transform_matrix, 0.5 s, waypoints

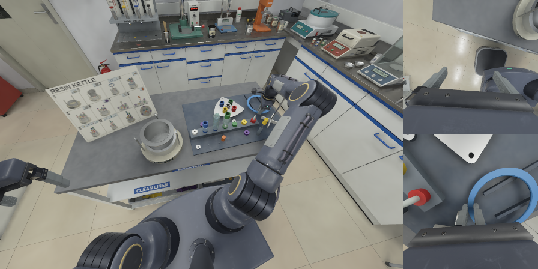R 471 -602 37, 8 -2 -100, 83 -55 8, 13. L 272 339 286, 0 0 -100, 0 -100 0, 110. Base. Head -22 55. Camera 39 -28 659, 53 -21 -82, -37 -93 0
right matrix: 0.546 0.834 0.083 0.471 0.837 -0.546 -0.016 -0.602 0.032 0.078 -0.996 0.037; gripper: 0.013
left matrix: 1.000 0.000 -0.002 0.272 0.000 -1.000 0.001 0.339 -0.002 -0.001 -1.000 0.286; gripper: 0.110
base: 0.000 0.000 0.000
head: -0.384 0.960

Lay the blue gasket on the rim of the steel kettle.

right matrix: 0.548 0.832 0.083 0.470 0.836 -0.549 -0.016 -0.592 0.032 0.078 -0.996 0.108; gripper: 0.000
left matrix: 1.000 0.000 -0.002 0.271 0.000 -1.000 0.000 0.339 -0.002 0.000 -1.000 0.286
